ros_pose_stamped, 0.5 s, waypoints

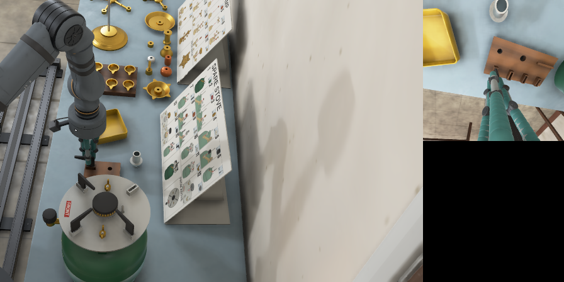R 431 248 64, 0 0 -100, 86 -50 0, 10. Camera 568 -783 1391, 13 64 -76, 99 -3 15
pose: {position: {x: 0.4305, y: 0.2480, z: 0.0640}, orientation: {x: 0.867, y: 0.498, z: 0.000, w: 0.002}}
gripper: {position: 0.0095}

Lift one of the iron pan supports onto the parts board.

pose: {position: {x: 0.4303, y: 0.2478, z: 0.0598}, orientation: {x: 0.867, y: 0.498, z: -0.002, w: -0.001}}
gripper: {position: 0.0497}
